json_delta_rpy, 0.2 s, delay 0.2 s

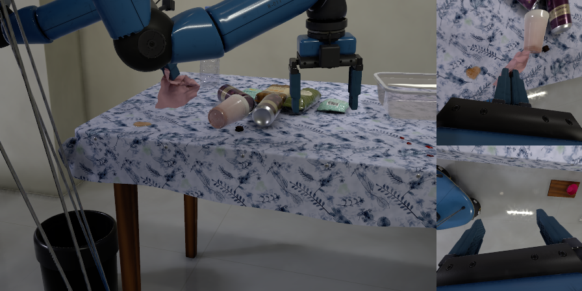R 530 -286 907, 10 3 -99, 86 -50 7, 94. L 403 122 898, 43 16 -89, 40 -92 2, 6. Camera -62 -963 1145, 45 82 -34, 88 -48 1

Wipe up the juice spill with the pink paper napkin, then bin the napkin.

{"right": {"position": {"x": 0.3, "y": -0.9, "z": -0.1}}, "left": {"position": {"x": -9.1, "y": 12.8, "z": -28.8}, "rotation": {"roll": 0.4, "pitch": 0.5, "yaw": 3.5}, "grip": 0.02}}
